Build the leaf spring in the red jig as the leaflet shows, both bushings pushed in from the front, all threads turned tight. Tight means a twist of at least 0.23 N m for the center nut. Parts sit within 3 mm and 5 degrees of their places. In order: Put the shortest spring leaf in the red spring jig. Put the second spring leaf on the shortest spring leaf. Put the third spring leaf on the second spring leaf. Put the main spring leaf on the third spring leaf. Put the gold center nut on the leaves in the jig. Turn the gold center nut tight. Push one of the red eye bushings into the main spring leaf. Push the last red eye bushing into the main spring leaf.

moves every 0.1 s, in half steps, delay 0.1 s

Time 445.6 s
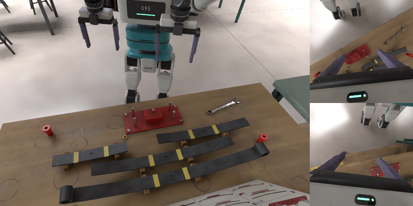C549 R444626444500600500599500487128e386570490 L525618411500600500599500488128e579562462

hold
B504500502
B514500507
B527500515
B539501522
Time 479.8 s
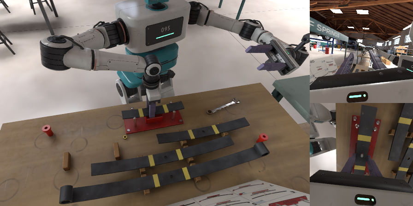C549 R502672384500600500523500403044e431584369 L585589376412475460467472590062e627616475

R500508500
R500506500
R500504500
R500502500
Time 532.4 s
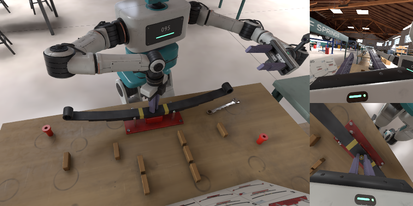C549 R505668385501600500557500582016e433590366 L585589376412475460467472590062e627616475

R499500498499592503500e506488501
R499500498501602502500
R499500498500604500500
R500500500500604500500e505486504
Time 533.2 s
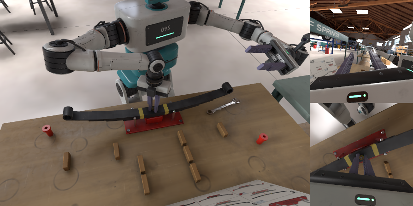C549 R505669384500600500591500458016e433586367 L585589376412475460467472590062e627616475

R503500498500604500500
R503500498500604500500
R503500498500604500500e505488504
R505500497500604500500
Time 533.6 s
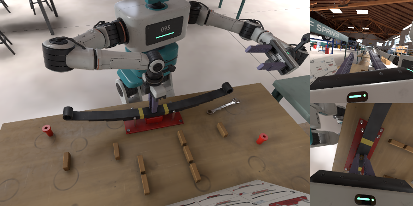C549 R504669385500600500533500406016e433585368 L585589376412475460467472590062e627616475

R505500497500604500500
R505500497500604500500e507486503
R504500495500604500500
R506500494500604500500
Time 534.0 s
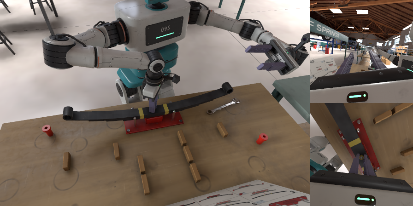C549 R504669385500600500456500410016e434582369 L585588376412475460467472590062e627616475

R506500494498604501500e509486504
R505500492498604501500e506482506
R503500493498604501500e503484505
R503500493498604501500
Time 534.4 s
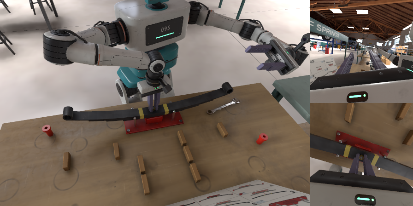C549 R505669385500600501405500469016e435579370 L585589376412475460467472590062e627616475

R502500492498604501500
R502500492498604501500e507480507
R500500493498604501500
R500500493498604501500
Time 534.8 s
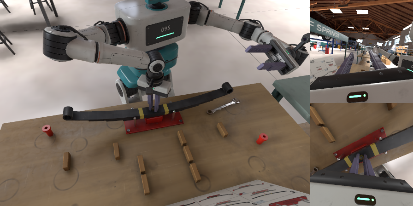C549 R505669385501600501411500547016e435576371 L585589376412475460467472590062e627616475

R500500493499588503500
R499500494499548503500
R499500494
hold
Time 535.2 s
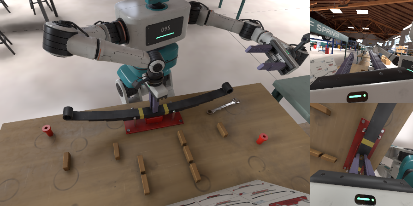C549 R505669385501600501454500589016e436574372 L585589376412475460467472590062e627616475

hold
R500500500500500500500
hold
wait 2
R499500498500500500512
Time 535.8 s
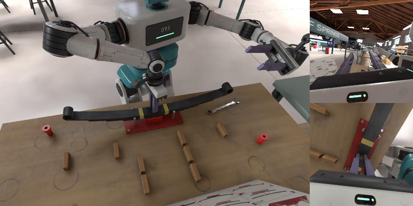C549 R505669385501600501455500589016e436574372 L585589376412475460467472590062e627616475

hold
hold
hold
R500500500500488500500
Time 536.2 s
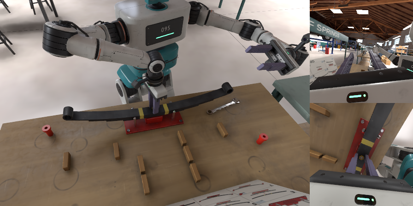C549 R505669385501600501455500589028e436574372 L585589376412475460467472590062e627616475

R499500498498448501500
R498500497498412501500
R498500497500398500500e495512496
R499500498500396500500
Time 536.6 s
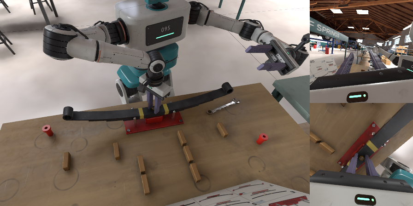C549 R505669384500600500420500559028e436576371 L585589376412475460467472590062e627616475

R497500499500396500500
R499498498500396500500
R499500498500394500500e495510496
R499500498500394500500
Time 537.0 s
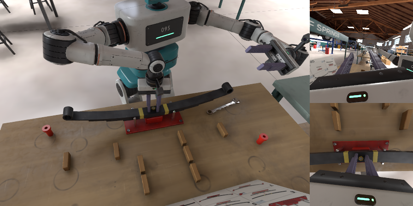C549 R505668384500600500401500483028e434579370 L585589376412475460467472590062e627616475

R500500500502396499500
R502498499502396499500e496510498
R502500499500396500500
R502500499500396500500
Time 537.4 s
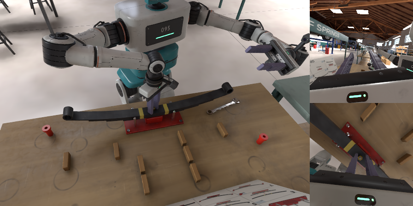C549 R505668384500600500444500417028e434581369 L585589376412475460467472590062e627616475

R500500500500394500500e500512496
R499498498500394500500
R499498498500396500500e496506498
R502500499502396499500
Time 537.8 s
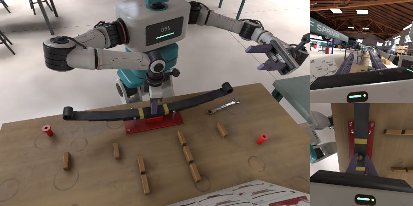C549 R505668384499600500521500402028e434584368 L585589376412475460467472590062e627616475

R500500500502396499500
R500500500500396500500e499506498
R500500500500394500500
R501498502500394500500
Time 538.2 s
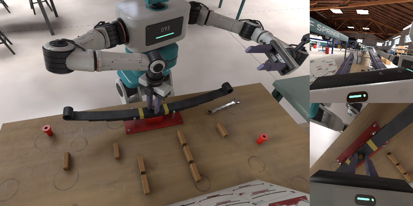C549 R505668384500600500585500447028e433586367 L585589376412475460467472590062e627616475

R500500500500396500500e499506498
R500500500500396500500
R500500500500396500500
R500500500500396500500e499506498
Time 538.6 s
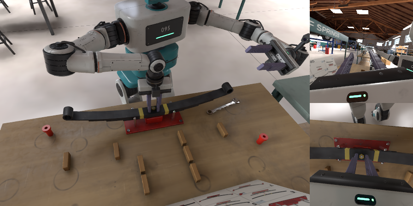C549 R505668384500600500597500525028e433588367 L585589376412475460467472590062e627616475

R500498500500396500500
R500498500500404500500
R500500500500444500500
R500500500500482500500
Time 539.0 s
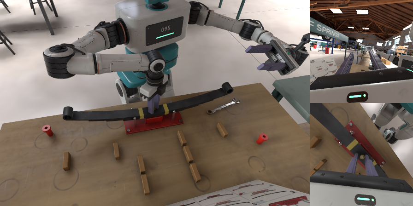C549 R505668384500600500556500583028e432590366 L585589376412475460467472590062e627616475

hold
R500500500500502500472
hold
hold
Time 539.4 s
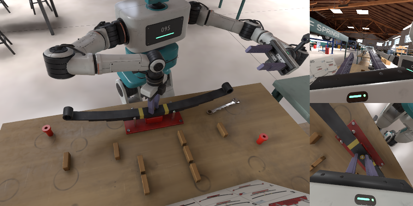C549 R505668384500600500554500584027e432590366 L585589376412475460467472590062e627616475

hold
R495500496500510500500
R495500496498548501500e502488503
R495500496499588503500
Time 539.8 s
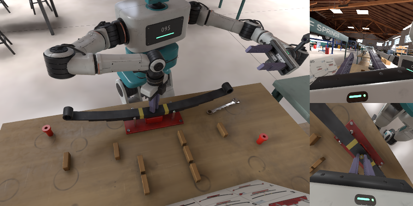C549 R506668384501600500560499580016e433590366 L585589376412475460467472590062e627616475

R495500496501604502500
R498500497499606503500
R498500497499606503500e506490501
R499500498500606500500
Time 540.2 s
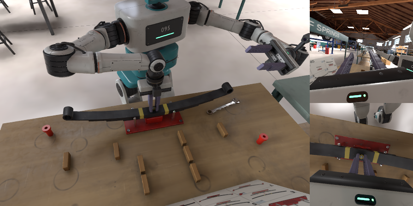C549 R505668384500600500599500515016e433589367 L585589376412475460467472590062e627616475

R499500498500606500500e500486504
R501500497500606500500
R503500498498604501500
R503500498498604501500e508488502
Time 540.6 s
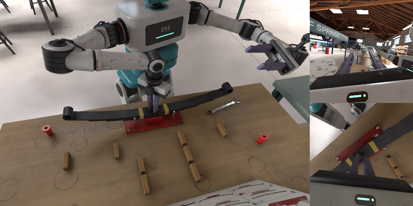C549 R504668384500600500579500439016e432586367 L585589376412475460467472590062e627616475

R505500497500606500500
R504500495500606500500
R506500494498606501500e504486502
R507500493497606499500e508482505
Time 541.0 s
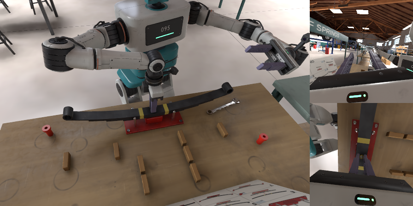C549 R504668385499600501511501401016e433585368 L585589376412475460467472590062e627616475

R506500491497606499500e505484504
R506500491497606499500e505486504
R505500490497606499500e503488505
R507500489497606499500e505488504
